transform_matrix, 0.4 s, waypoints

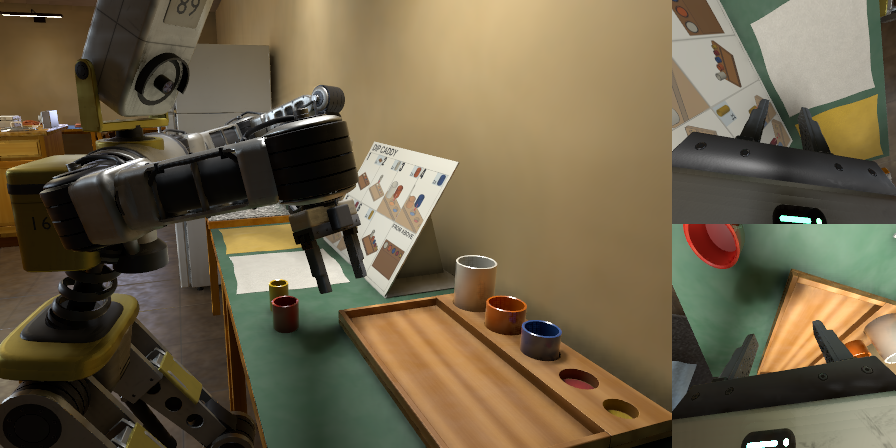R 378 -109 106, 25 -28 -92, 75 66 1, 75. L 387 269 172, -4 -10 -99, -90 43 0, 41. Base. Camera 283 -836 399, 11 96 -27, 99 -12 0
right matrix: -0.606 0.754 0.253 0.378 0.699 0.657 -0.283 -0.109 -0.380 0.005 -0.925 0.106; gripper: 0.075
left matrix: -0.429 -0.902 -0.041 0.387 -0.897 0.431 -0.096 0.269 0.104 -0.004 -0.995 0.172; gripper: 0.041
base: 0.000 0.000 0.000

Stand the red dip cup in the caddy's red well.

right matrix: -0.608 0.756 0.243 0.284 0.700 0.655 -0.284 -0.066 -0.374 -0.003 -0.927 0.080
left matrix: -0.429 -0.902 -0.041 0.387 -0.897 0.431 -0.096 0.269 0.104 -0.005 -0.995 0.172
